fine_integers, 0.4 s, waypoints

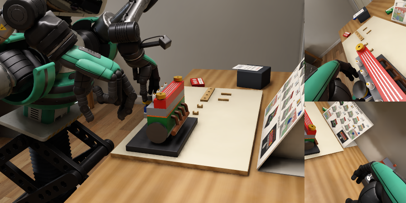R 458 -399 1031, 1 1 -100, 87 50 1, 43, tips 15 18 124, 24 76 126, 6 76 125, -10 40 66, -21 39 60. L 399 -37 946, -1 0 -100, 1 -100 0, 49, tips 15 -15 124, 24 -79 125, 6 -79 125, -10 -41 63, -21 -39 56. Base. Camera 759 -907 1256, -35 87 -34, 93 36 -6
45841,-39919,103126,15739,27143,144,4271,1500,1810,12430,2423,7598,12568,590,7564,12492,-979,3998,6590,-2149,3866,5999,39854,-3749,94586,-31413,-99,92,4910,1494,-1485,12404,2379,-7882,12525,618,-7907,12499,-973,-4088,6296,-2129,-3936,5608,0,0,0

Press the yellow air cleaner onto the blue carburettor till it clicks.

45838,-39883,103143,15738,27141,139,4318,1495,1795,12462,2403,7626,12511,587,7574,12446,-989,4001,6527,-2131,3861,6006,39734,-932,95203,-31410,-97,100,4910,1503,-1518,12404,2372,-7928,12508,615,-7916,12495,-969,-4098,6615,-2140,-3870,5874,-9,8,4
